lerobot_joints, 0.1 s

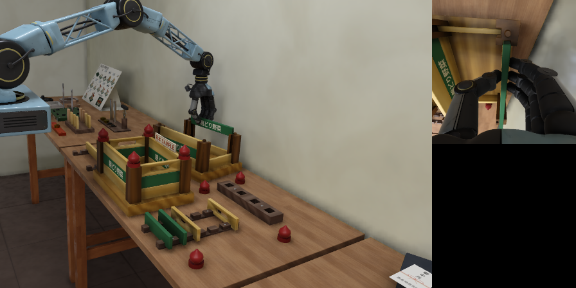R joints -21 67 -11 52 9 60 2, 934 247 188, 4 -3 -100, 98 18 3, 7, tips 0 -15 174, 30 16 178, 0 16 178, -30 16 178. Torso joints 666. Base. Camera -97 -1284 648, 57 77 -30, 82 -57 7
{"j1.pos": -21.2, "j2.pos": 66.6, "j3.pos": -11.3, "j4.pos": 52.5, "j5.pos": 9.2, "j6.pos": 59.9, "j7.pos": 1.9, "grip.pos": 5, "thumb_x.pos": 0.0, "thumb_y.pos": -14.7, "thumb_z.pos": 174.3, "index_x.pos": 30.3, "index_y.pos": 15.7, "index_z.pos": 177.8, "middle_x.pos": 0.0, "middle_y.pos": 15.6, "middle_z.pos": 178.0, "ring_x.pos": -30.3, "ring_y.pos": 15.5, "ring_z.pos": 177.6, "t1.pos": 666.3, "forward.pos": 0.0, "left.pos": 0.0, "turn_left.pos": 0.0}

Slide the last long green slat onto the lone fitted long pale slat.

{"j1.pos": -21.3, "j2.pos": 67.1, "j3.pos": -11.3, "j4.pos": 52.2, "j5.pos": 9.1, "j6.pos": 59.7, "j7.pos": 2.0, "grip.pos": 0, "thumb_x.pos": 0.0, "thumb_y.pos": 3.9, "thumb_z.pos": 165.5, "index_x.pos": 30.3, "index_y.pos": 2.2, "index_z.pos": 172.2, "middle_x.pos": 0.0, "middle_y.pos": 2.1, "middle_z.pos": 172.8, "ring_x.pos": -30.3, "ring_y.pos": 4.0, "ring_z.pos": 173.1, "t1.pos": 666.2, "forward.pos": 0.0, "left.pos": 0.0, "turn_left.pos": 0.0}
